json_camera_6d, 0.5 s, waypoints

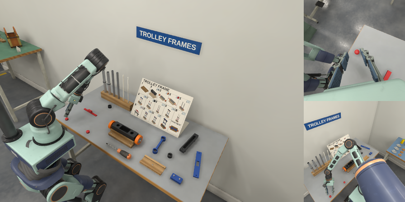R -607 79 1340, -54 73 41, -17 -58 80, 46. Base. Camera 974, 6 -80 -60
{"arm": {"position": [-0.607, 0.079, 1.340], "rotation": [-0.823, -0.362, -0.439, -0.172, -0.578, 0.798], "gripper": 0.046}, "base": [0.000, 0.000, 0.000]}

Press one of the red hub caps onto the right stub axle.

{"arm": {"position": [-0.623, 0.083, 1.349], "rotation": [-0.813, -0.366, -0.453, -0.176, -0.587, 0.790], "gripper": 0.046}, "base": [0.000, 0.000, 0.000]}
